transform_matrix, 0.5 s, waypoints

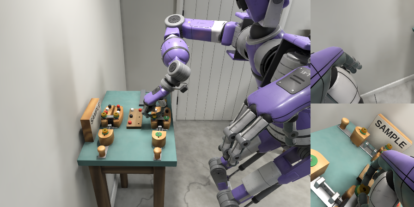R 451 -33 51, -1 0 -100, 98 19 -1, 4, tips 16 32 106, 19 59 107, 7 44 68, -10 40 60. L 269 440 333, 0 0 -100, -98 -18 0, 96, tips 15 12 123, 21 -106 124, 4 -106 125, -13 -107 122. Base. Camera 438 709 573, 1 -85 -52, -100 -1 0
right matrix: -0.192 0.981 -0.011 0.451 0.981 0.192 0.004 -0.033 0.006 -0.010 -1.000 0.051; gripper: 0.004; thumb: 0.016 0.032 0.106; index: 0.019 0.059 0.107; middle: 0.007 0.044 0.068; ring: -0.010 0.040 0.060
left matrix: 0.177 -0.984 -0.004 0.269 -0.984 -0.177 0.001 0.440 -0.001 0.004 -1.000 0.333; gripper: 0.096; thumb: 0.015 0.012 0.123; index: 0.021 -0.106 0.124; middle: 0.004 -0.106 0.125; ring: -0.013 -0.107 0.122
base: 0.000 0.000 0.000

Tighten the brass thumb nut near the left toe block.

right matrix: 0.785 0.619 0.000 0.450 0.619 -0.785 0.003 -0.032 0.002 -0.003 -1.000 0.048; gripper: 0.000; thumb: 0.021 0.052 0.095; index: 0.022 0.040 0.095; middle: 0.007 0.044 0.064; ring: -0.010 0.041 0.057
left matrix: 0.177 -0.984 -0.005 0.269 -0.984 -0.177 0.000 0.441 -0.001 0.005 -1.000 0.332
